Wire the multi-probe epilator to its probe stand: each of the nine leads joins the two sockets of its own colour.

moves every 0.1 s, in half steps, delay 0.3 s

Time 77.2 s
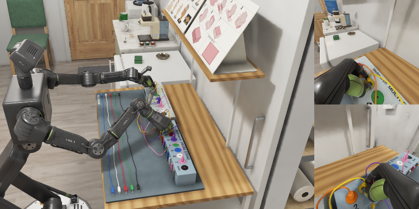C533 R525762602538582544576499435000t515537624i516558626m507544564r490542557l478541551e438756548 L505762703558582497494500400000t516463624i516441625m507455562r490457556l478458551e404745695

R497476498i499502500r500500502 L498470499
R497466498t500499500i500501500m500500502r500500502 L497462498
R497468498r500500502 L497466498i500501500e507480500
R498480499i500499500r500500502 L498478499t500501500m500500501r500501501l500500501
Ri500499500 Lt500502500m500501505r500502504l501502503
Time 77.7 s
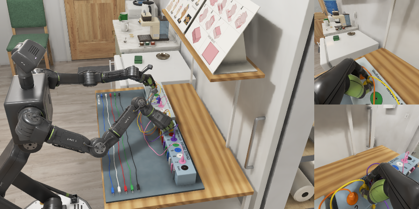C533 R525758602537582543576500435005t515532624i515561626m506543574r490540564l479539559e439753548 L505758703557582497494500400003t516465624i516439625m507455563r490457556l478458551e404743695

Rr500500501 Lm500501504r500501503l501503504
Lm499501507r500502506l500501503
Lr500500504l500501502
Rt500505500i500495500 Lt499497501i500505500m499500507r500501506l501501505
hold
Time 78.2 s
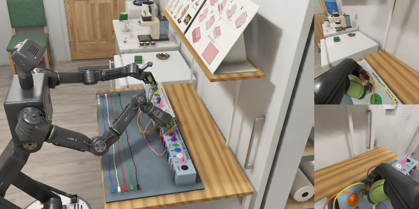C533 R525756603537582543576500435004t515532624i516561626m506543574r490540566l479539559e440752549 L505756703557582497494500400004t516466624i516440625m507456568r490459560l478460555e405741696

Rt500505500i501494500 Lt500496500i501506500l500500503
Rt500504500i501494500 Lt500494500i501506500
Rt500504500i501494499 Li501506500
Rt500502499 Lt500495500i501506499
Rt500506498i501493498m500500498r500500498l500500498 Lt500493499i500502499
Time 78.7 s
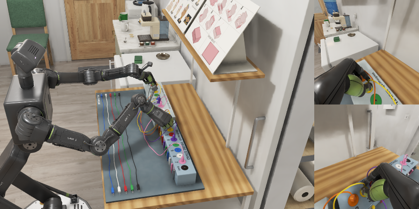C533 R525756603537582543576500435000t515537624i516556626m506543574r490540566l479539559e440752549 L505756703557582497494500400000t515463625i516445626m506457575r490460566l479461559e405741696

Ri501492498m500500497r500500497 Lt500494498i501506498m500500499r500500499
R498504499m500500497l500500497 L499504497t500494498i501508498m501500497r500500497l501500498
R498516499m500500497r500500497 L498516499
R498528499t500507498m500500497l501501498 L499528497m500500497r500500497l501500497
R502536501r500501498 L504536498m500500497
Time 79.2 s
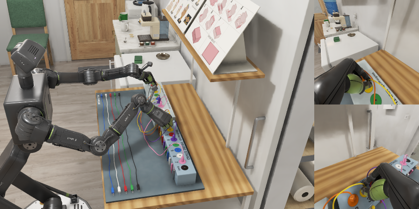C533 R525756602537582544576500435000t515537625i516552626m506543572r490540563l478539557e440752548 L505756703558582497494500400000t515460625i517446626m506456573r490460565l479461559e405741696

R506540502m500501498l500501499 L506540499m500500497r500499498l500499498
R504536498r500501499l500500499 L501532503
R500536493 L496530502
R495534492 L493530500t498492497i501508497m500500499r499499499l500500499
R493522496 L492526497
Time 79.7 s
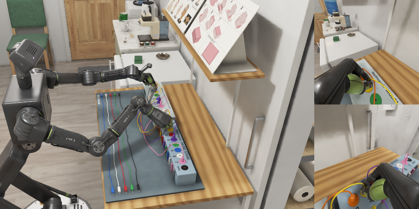C533 R525758602539581544576499435000t517536625i517552626m506544568r490541561l479541555e439753548 L505758703559580497494501400000t518461625i517446626m506456569r490459561l479460556e405743695

R494510501 L498512496
R497502505 L502504497r500500499
R498502503
L498504496
hold
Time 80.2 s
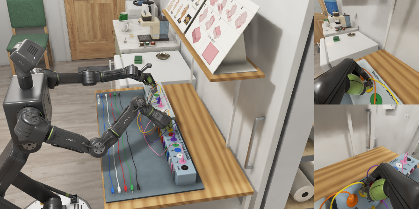C533 R525758602538582544576500435000t516536625i517552626m506544568r490541560l479540554e439754548 L505758703558581497495500400000t517461625i517447626m506456568r490458560l479460555e405743695

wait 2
R497502501t500507498i501495498 Lt499494498i501506498
Rt500501499i500502500m500499503r499500502l500500502 L498502499t498500499i499500499m500500503r500500502l500500502
R498500499t499496500i498511501m500500505l500499504 Lt498507500i498493500m500500506r500502504l501502503
R497496498t499495500i498511500m500500506r500500502l500499504 L497498498t498508500i498491500m500500506l501502503
R493490493497498501500t499495500i498512499r500500502 L489488498499502502500t499508500i499491500m500500502r500501503l501501502
R487478487494496501500t500498500i500506498r500500502 L482474498498502506500t499504500m500500501r500500502
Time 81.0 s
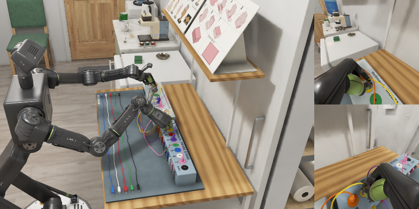C533 R525758602537582544576500435000t516535625i516554626m506543571r490541562l478540556e439753549 L505758703558582497494500400000t516463625i516445625m507457571r490459562l479461556e405742695

R481458478489494502500i500502499r500500502l501500501 L473454495496504510500t500501500i500498500l500499501
R476444471481490504500 L464440482495508516500r500499501e504466509
R468446456475486506500r500499501 L462452455494510520500i500501500l500499501e514468497
R461454442473484509500r500499501e513474454 L465474424493510522500e522478481
R457468430473484509500 L471496404492510523500
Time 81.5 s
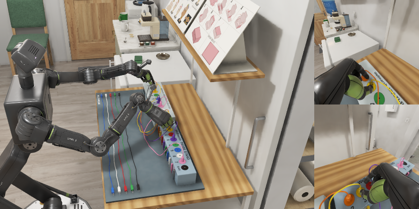C533 R522751598533586538579496439008t515531625i516563625m506544574r490541565l479539559e441750546 L500750701551586493491497400008t515470625i515436626m507456574r490460565l479461559e404738698

R457480426471482508500 L477508402492510523500
R457490426471482508500 L479524406492510523500
R457494426471484508500 L480540416494510525500
R457498426471484508500 L485564445492510523500
R457500426471484508500 L491584473493510522500
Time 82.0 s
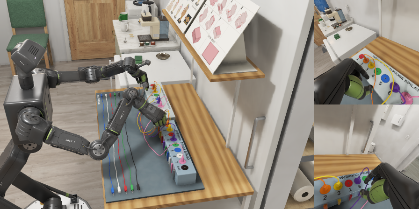C533 R512744582524595520587488453008t515531625i516563625m506544574r490540566l479539560e442747535 L493749680533593483484488402008t515470625i515437625m507456574r490459566l479461559e409736692

R460504425471484508500 L495596492493510519500e494532491
R463506424471484508500 L498594499495508516500e493528493
R465508424471484508500 L499574502496504510500e494524494
R467510422471484508500 L493552500497502505500
R469512421472484506500 L476524501
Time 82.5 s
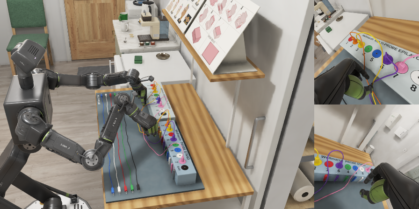C533 R501745560516599497594484470008t515531625i516563625m506544574r490540566l479539560e439747518 L490770670512596475479478405008t515470625i515438625m507456574r490459566l479461559e411742685

R474516422472484506500e462490429 L456506505
R475520423471484508500 L448498507
R478522422471484508500 L448498507i500499500
R482530424471484508500 L449500506
R483538430472484506500 L449498506i499499500e472504532
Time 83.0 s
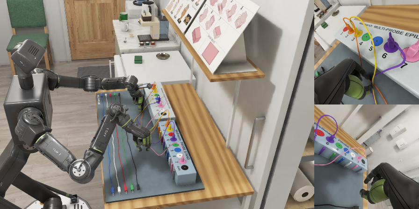C533 R493749538512596473598485489008t515531625i516563625m506544574r490540566l479539560e431745499 L484780670508596474478476405008t515470625i515438625m507456574r490459566l479461559e407749688

R483552442472484506500 L448498507e471492538
R486564455471484508500 L454496506e475484536
R492566479471484508500 L480482502e496470521
R498562496474486507500 L510460499502502501500i500501500e518458505
R500550504478488505500 L515448498505508503500e526446500
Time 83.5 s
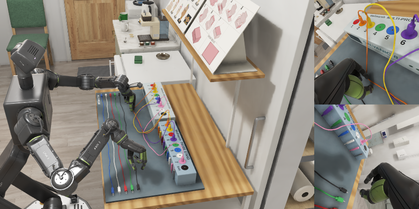C533 R488762517511585448599493510008t515531625i516563625m506544574r490540566l479539560e415743481 L469779672509596474478477405008t515470625i515436626m507456574r490459566l479461559e397750699

R498536503482490503500 L507444500510516506500e521440504
R497516501489494502500 L496438510515522510500e515430510
L488438519519528512500e506424516
L480452535521530511500e491428525
L473466549523530512500e478434531
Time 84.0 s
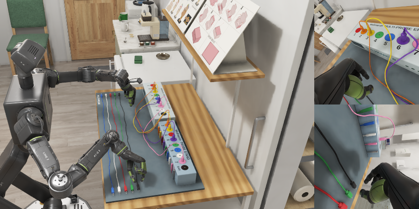C533 R488774516514574435598500520008t515531625i516563625m506544574r490540566l479539560e414746481 L471768672503598479471481406008t515470625i515437626m507456574r490459566l479461559e401739700

L471478557520530513500e470442533
Re502498501 L470484559520530513500e462450533
L468490558520530513500e462470530
L468492558521528511500e460486529
R497498501 L468496558521530511500e458494528
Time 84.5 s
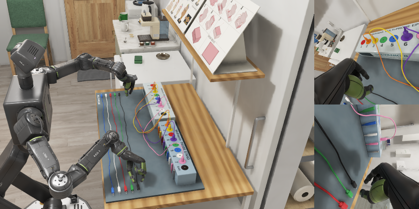C533 R488774516514574434598501521008t515531625i516563625m506544574r490540566l479539560e414746481 L464758685487599502445495416008t515470625i515437626m507456574r490459566l479461559e395718709

L468498558521530511500e453494529
L466500557521530511500
L466502557520530513500
L468508558522530514500
L467516555521528511500
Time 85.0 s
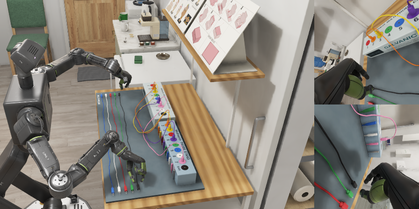C533 R488774516513574434598501521008t515531625i516563625m506544574r490540566l479539560e414746481 L456757700481595524426502433008t515470625i515437626m507456574r490459566l479461559e386716716

L471530546521530511500
L478542535521530511500
L487548518521530511500
L493548503521528511500
L498540496517524511500
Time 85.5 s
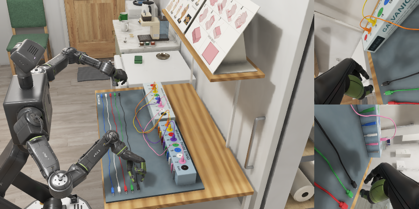C533 R488774516514574434598500521008t515531625i516563625m506544574r490540566l479539560e414746481 L448764716480584550409503459008t515470625i515437626m507456574r490459566l479461559e370718723

L499526494512518507500
L498512496507510504500
hold
hold
hold
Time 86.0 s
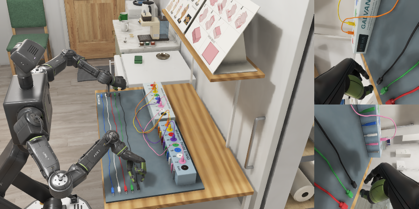C533 R488774516513574434598501521008t515531625i516563625m506544574r490540566l479539560e414746481 L447773717485575565403500478008t515470625i515437626m507456574r490459566l479461559e369721723

hold
R499498502 L499500502
hold
L499498502
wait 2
R497514501488498497500 L497514498515502502500
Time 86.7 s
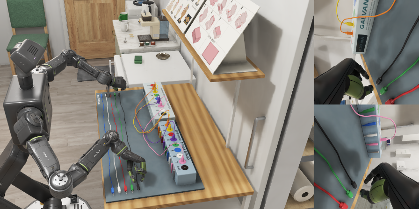C533 R488774517513574434598501521008t515531625i516563625m506544574r490540566l479539560e414746481 L447773717485575565403499478008t515470625i515437626m507456574r490459566l479461559e369721723

R496530502474498493500 L498530496527502505500
R498538503469498492500 L499538494529502507500
R501534503474498496500 L499532497526502504500
R503520502485498498500 L503520499517502503500
R506508502 L507508500
R503508502 L504506500
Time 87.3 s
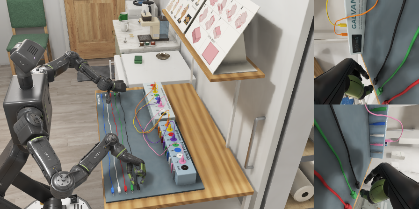C533 R488778517517563424598500522008t515531625i516563625m506544574r490540566l479539560e415750484 L447778717483564575402500479008t515470625i515437626m507456574r490459566l479461559e374724721

R500512500 L500512500
R498508499 L500510500
hold
Rt501500499 Li500499500
Lt501499499
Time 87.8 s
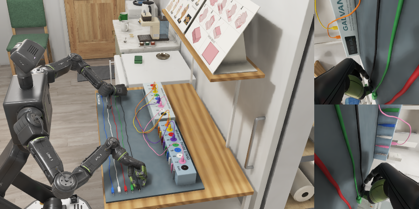C533 R489783517518557420597500523008t515531625i516563625m506544574r490540566l479539560e416752486 L449782717483557580402500480008t515470625i515437625m507456574r490459566l479461559e378727720

Rt500505500i500496501 Lt501493499i501504500
Rt500503500 L497502501t500494500
Rt501504500i501495500 L496500500i500505500
Rt500504500i501492499 Lt500496500i501506500
Ri501492499 Lt500495500i501507500
